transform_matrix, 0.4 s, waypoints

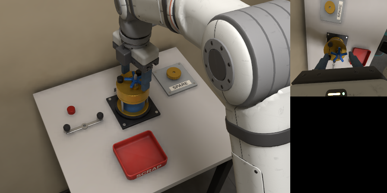R 615 -29 140, 0 -1 -100, -96 -27 0, 66. Camera 92 220 763, 56 -30 -77, -44 -90 3
matrix: 0.266 -0.964 -0.003 0.615 -0.964 -0.266 -0.007 -0.029 0.006 0.005 -1.000 0.140; gripper: 0.066

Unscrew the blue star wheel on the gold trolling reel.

matrix: 0.106 -0.994 0.004 0.615 -0.994 -0.106 -0.007 -0.029 0.007 -0.003 -1.000 0.139; gripper: 0.022
